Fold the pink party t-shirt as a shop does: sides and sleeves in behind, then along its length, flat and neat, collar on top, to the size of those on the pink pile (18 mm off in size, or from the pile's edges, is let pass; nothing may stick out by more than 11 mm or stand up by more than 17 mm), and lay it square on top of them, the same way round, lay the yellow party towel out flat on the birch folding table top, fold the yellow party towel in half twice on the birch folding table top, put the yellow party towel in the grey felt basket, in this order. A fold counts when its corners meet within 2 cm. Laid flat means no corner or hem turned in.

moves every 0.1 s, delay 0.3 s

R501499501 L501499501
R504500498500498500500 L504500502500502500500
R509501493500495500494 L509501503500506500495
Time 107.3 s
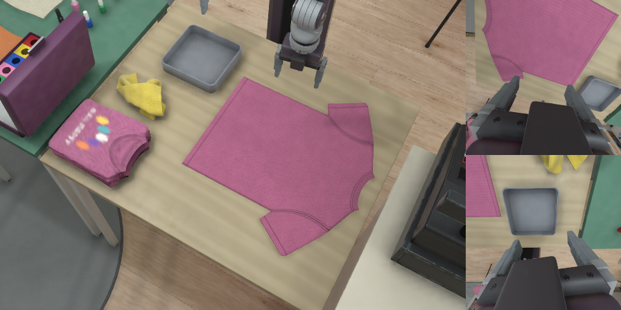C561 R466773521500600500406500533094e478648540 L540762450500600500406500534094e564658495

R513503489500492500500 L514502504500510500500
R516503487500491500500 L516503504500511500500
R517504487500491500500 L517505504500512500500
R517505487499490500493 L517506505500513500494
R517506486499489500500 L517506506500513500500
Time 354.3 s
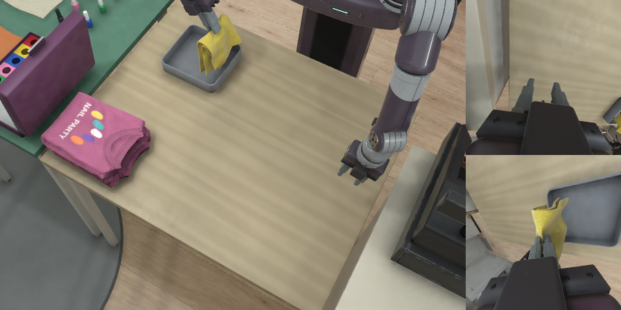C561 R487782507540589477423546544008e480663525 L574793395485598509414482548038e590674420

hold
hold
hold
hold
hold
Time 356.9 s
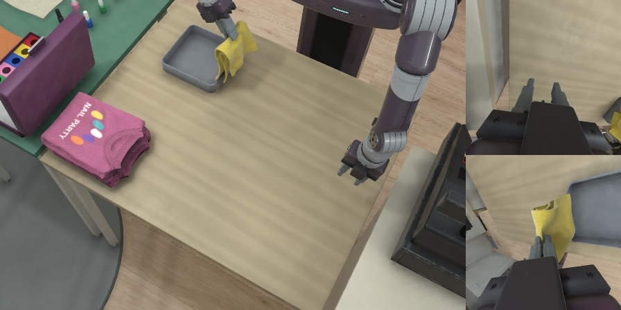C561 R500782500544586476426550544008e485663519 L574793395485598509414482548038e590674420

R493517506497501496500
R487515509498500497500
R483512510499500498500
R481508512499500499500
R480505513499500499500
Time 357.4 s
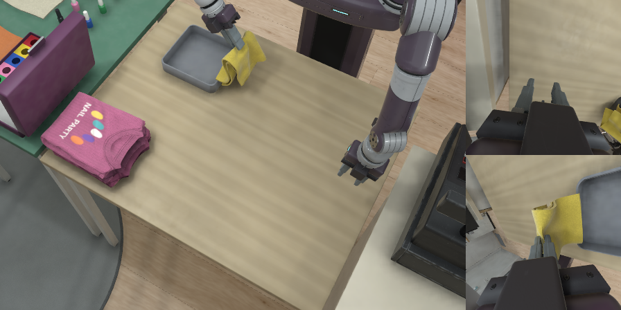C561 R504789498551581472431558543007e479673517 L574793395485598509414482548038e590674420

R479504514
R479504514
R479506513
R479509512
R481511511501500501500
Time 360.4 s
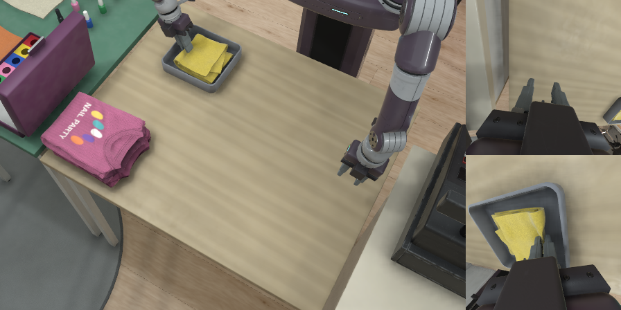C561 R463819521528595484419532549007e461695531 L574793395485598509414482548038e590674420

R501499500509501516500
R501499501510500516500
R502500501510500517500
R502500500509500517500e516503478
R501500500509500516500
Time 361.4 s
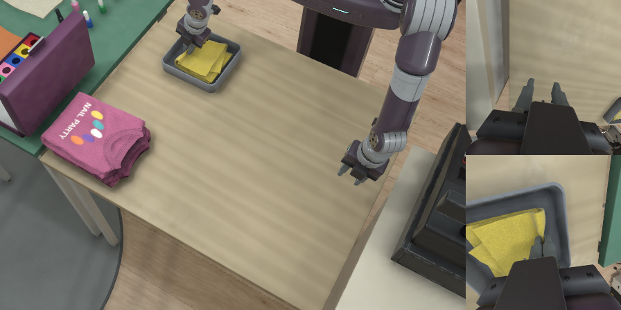C561 R464819521476596514418472550007e478693512 L574793395485598509414482548038e590674420

hold
hold
hold
hold
R499500501498500496511e490497505 Le500500501
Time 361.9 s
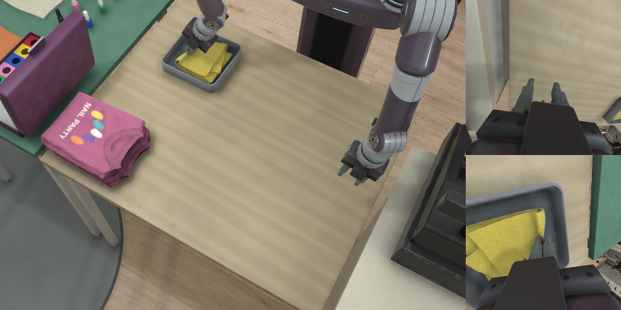C561 R464818521461590522424456547007e480697503 L574793395485598509414482548038e590674420

R498500502496500492500
R497499503493500489500
R496497503492500487506
R497492503492500486500
R498488503492500486500
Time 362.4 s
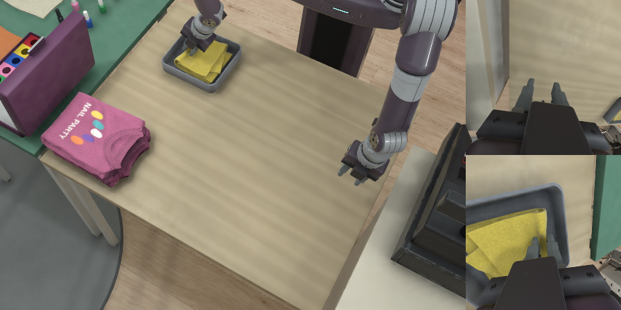C561 R464819521467592519421461548018e477696505 L574793395485598509414482548038e590674420

R500482502492500486500
R500478501492501487500
R503475499493504488500
R507476498494508489500
R511479497495511491500e513484508
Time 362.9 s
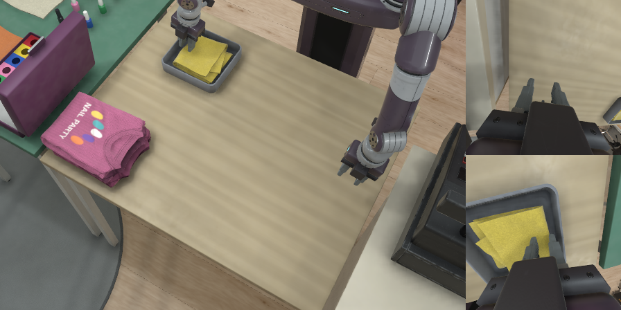C561 R462814522490599506415489552024e470686519 L574793395485598509414482548038e590674420

R513484496497512494500
R509491497499509497500
R504497499
hold
hold
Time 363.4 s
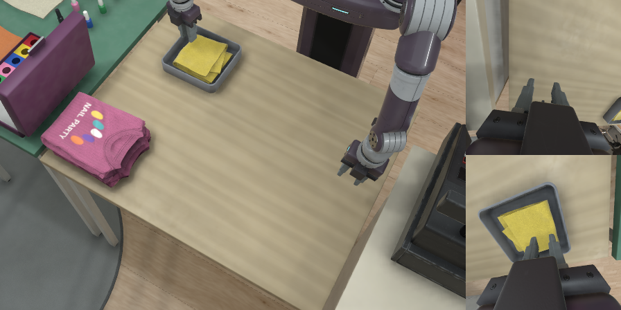C561 R466803520507600496423508564024e475677525 L574793395485598509414482548038e590674420

R504499500500504499500
R507499499500508498500
R509499499500511497500
R510499498500513497506
R510500498501514497500
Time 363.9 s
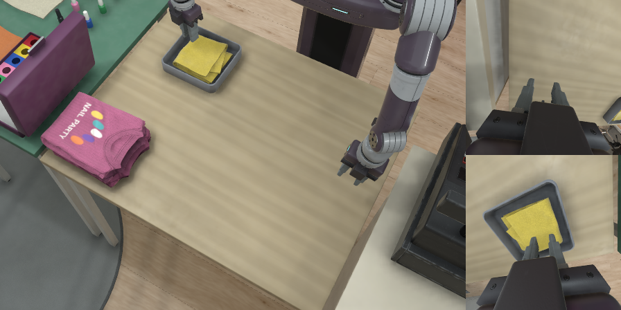C561 R467803520508600496427509568024e475676525 L574793395485598509414482548038e590674420

R511500498501515497500
R512500497500515496500
R512499497500516496505e500500499
R513500497500517496500e500500499
R513500497500518496500e502501499
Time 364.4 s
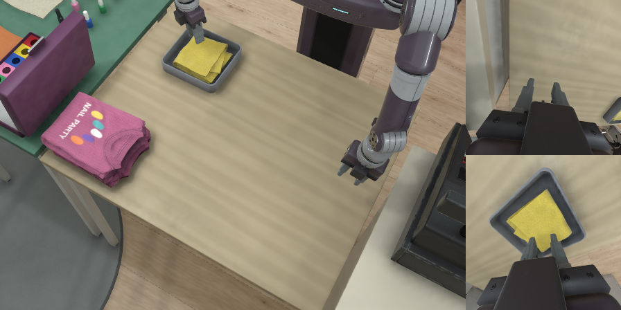C561 R472803519512599495446511583030e476676524 L574793395485598509414482548038e590674420

R513500496500518496500e501501499
R513500496501518496506e499501498 Le500500501
R514501496501518496500e500502497
R514502496502518495500e501503497
R513502496502518495500e500504497
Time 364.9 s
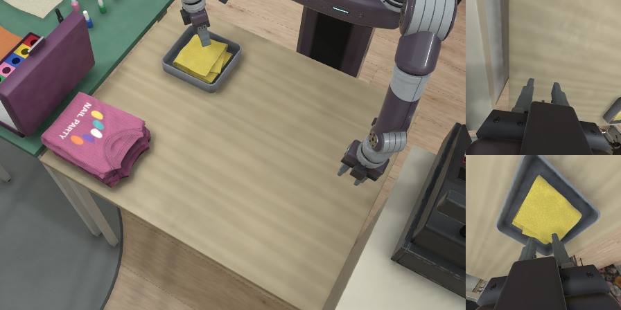C561 R478803517517598491475513596035e476676524 L574793395485598509414482548038e590674420

R513504496502518495506
R512505496502517495500
R511506497502516495500e497508496
R511506497502516496500e497508497
R511506497502515496500e497508497
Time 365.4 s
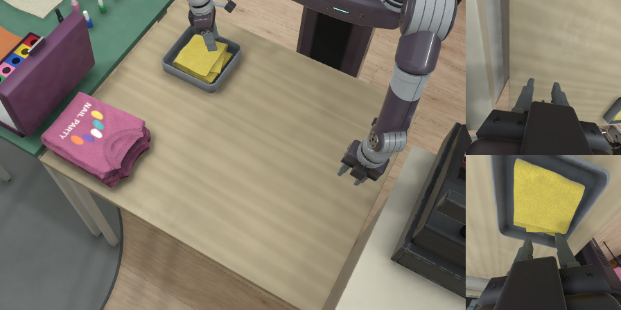C561 R485804515521597489508510599047e476678522 L574793395485598509414482548038e590674420

R509506497501514497500e497508497
R509506497501513497506e497508497
R508505498501511497500
R507505498501510497500
R504503499501506498500
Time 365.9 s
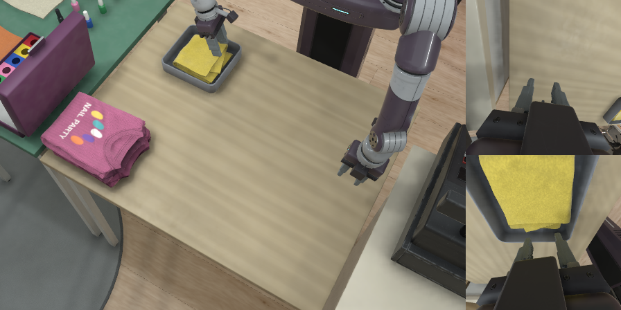C561 R491808513525596486536504593047e475682520 L574793395485598509414482548038e590674420

hold
hold
hold
hold
hold
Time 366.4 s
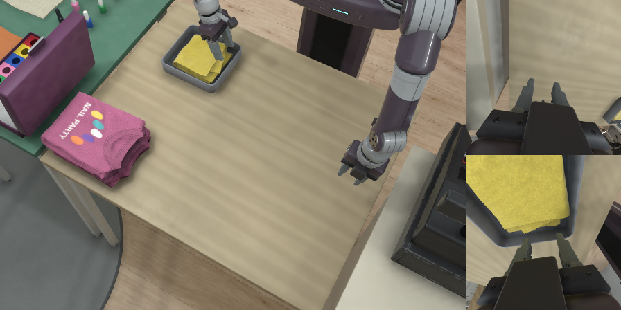C561 R493810512527595485549500587053e474685519 L574793395485598509414482548038e590674420

R501505500499501501500
R501511500498501502500e502511504 Le500500499
R501514501497501502500
R501516501497501502500
R501515501497502502500e502516506 Le500500499
R501512501
R500507500499501501500
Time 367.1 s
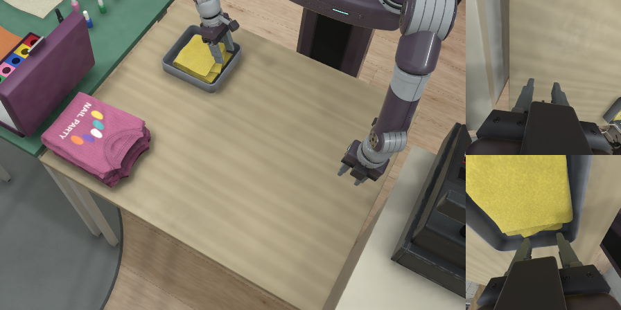C561 R494815511525595481550504587053e474689521 L574793395485598509414482548038e590674420

R500502500499500501500
hold
hold
hold
R500501501
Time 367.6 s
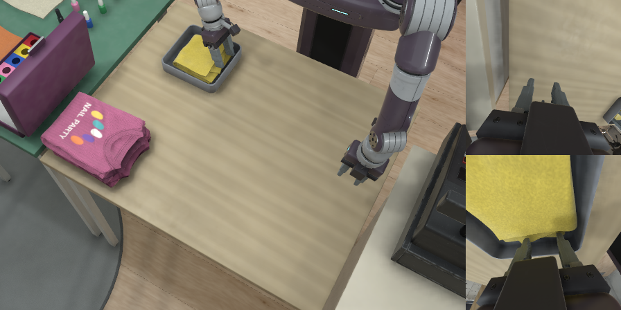C561 R494819511523595478551507586053e475695523 L574793395485598509414482548038e590674420

R500503501
R500503501e494504498
R500503501
R500503500
R500503500
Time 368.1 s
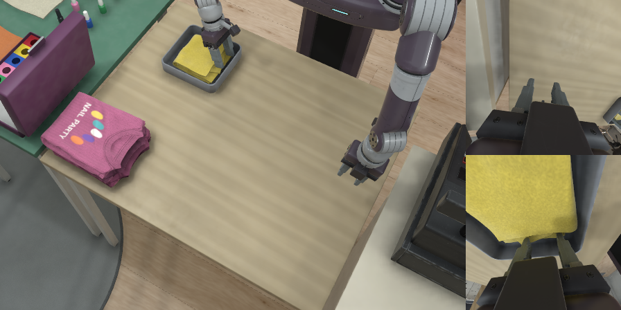C561 R494820511523595478551507586053e475695523 L574793395485598509414482548038e590674420

R500503501
R500503501e495504499
R500499501e501500500
Re504499500
hold
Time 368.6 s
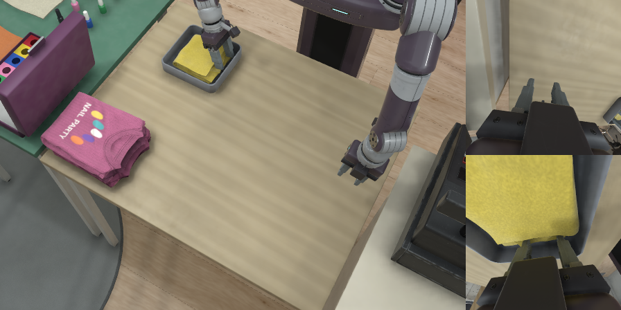C561 R494822511523595478551507586053e474697522 L574793395485598509414482548038e590674420

hold
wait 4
R501501500
hold
R500500501500500500504
R500499500
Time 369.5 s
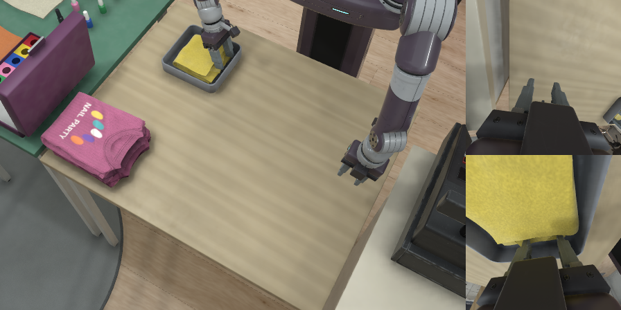C561 R494822511523595478551507586053e474697523 L574793395485598509414482548038e590674420

R500500499500500500508
R500501498
R499500498500500500505
R499500497
R499500497499500500505
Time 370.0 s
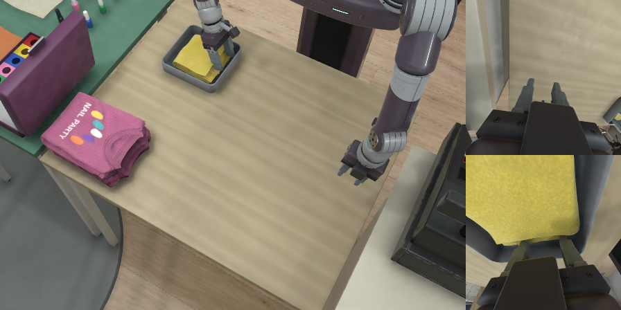C561 R494822511523595479551506586062e474697522 L574793395485598509414482548038e590674420

R499500497
R499500498
R499500498
hold
hold
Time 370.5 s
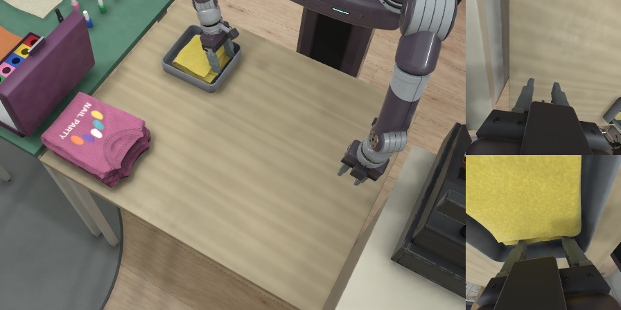C561 R493822510524595479551507586072e473697521 L574793395485598509414482548038e590674420

hold
hold
R500500500499500501500
R500500500498500501500
hold
R500501500499500501505
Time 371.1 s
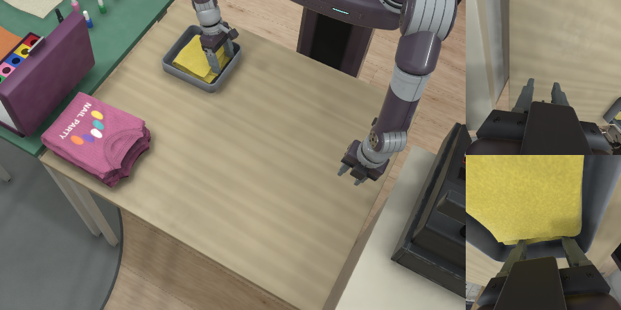C561 R493822509523595479551507586072e473697520 L574793395485598509414482548038e590674420

R499501499
R499500498500500500506
R499501498
R499501498499500500505
R498500497
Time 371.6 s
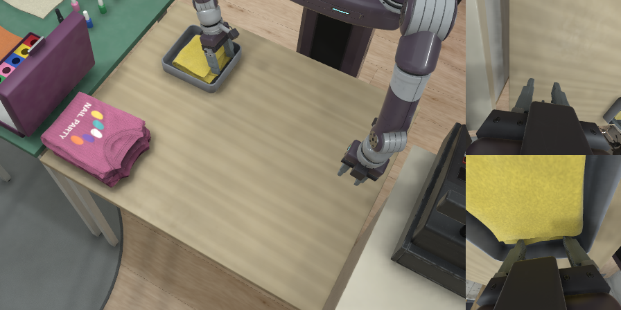C561 R493822509522595477551508586082e474697521 L574793395485598509414482548038e590674420

R499500498499500500505
R498500497
R499501498
hold
hold
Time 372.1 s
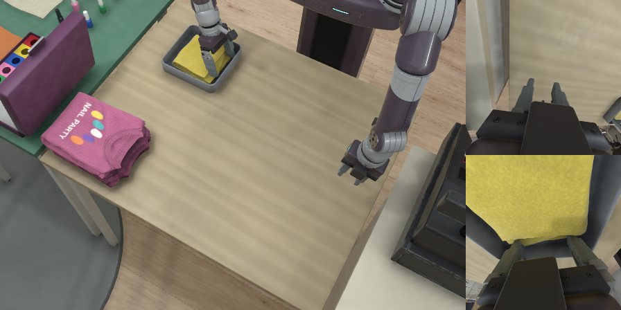C561 R492822508523595478551508586092e473697519 L574793395485598509414482548038e590674420

R499495500500500501500
R498491499501500502500
R498492498502499502500
R498495497503498503483e503493489
R496497495504497503500
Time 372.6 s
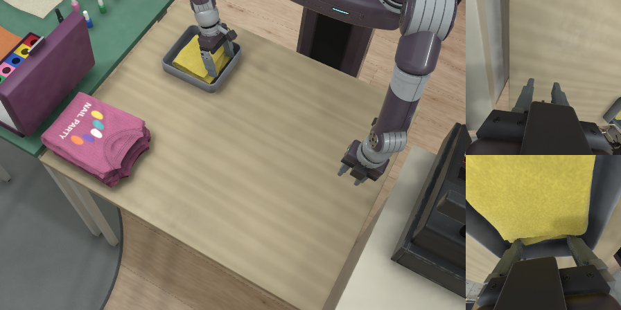C561 R491820507522595478551507586092e473696518 L574793395485598509414482548038e590674420

R493498491505496503479
R493499489506496503500
R493499488506496504486
R494500490506496504500
R495501492505496503493
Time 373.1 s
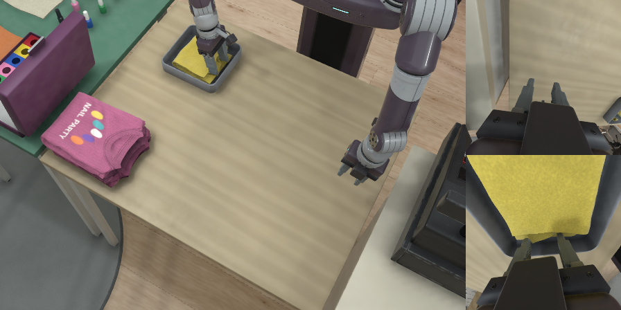C561 R489819504518597487546503588055e475693512 L574793395485598509414482548038e590674420

R496504494505496503500
R497505495505497503500
R499503497
R500501499
hold
